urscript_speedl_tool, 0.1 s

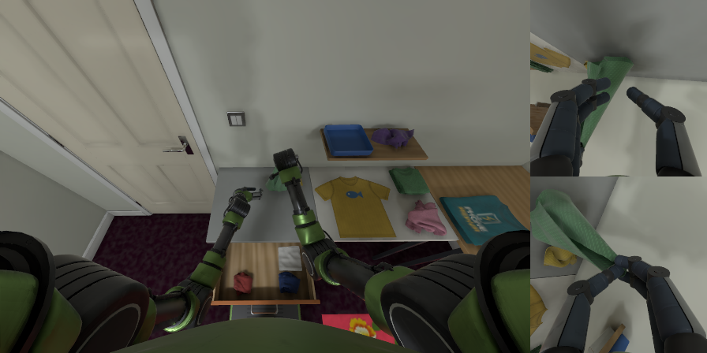R 72 680 556, -18 62 77, -55 -71 44, 0, tips 0 -1 143, 12 3 146, -12 4 146. L -46 829 485, 54 60 59, -82 20 54, 22, tips 0 20 146, 12 -19 146, -12 -19 146. Base. Head 0 55. Camera 1757, 0 82 57, 100 0 0

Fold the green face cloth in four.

speedl(in_tool([0.000, 0.000, 0.000, 0.00, 0.00, 0.00]), a=5) # right
rq_move(255) # right
set_thumb([0.000, 0.000, 0.000]) # right
set_index([0.000, 0.000, 0.000]) # right
set_middle([0.000, 0.000, 0.000]) # right
speedl(in_tool([0.004, -0.031, 0.115, 0.18, -0.21, 0.52]), a=5) # left
rq_move(210) # left
set_thumb([0.000, 0.000, 0.000]) # left
set_index([0.000, 0.000, 0.000]) # left
set_middle([0.000, 0.000, 0.000]) # left
set_base([0.000, 0.000, 0.00])
set_head([0.00, 0.00])
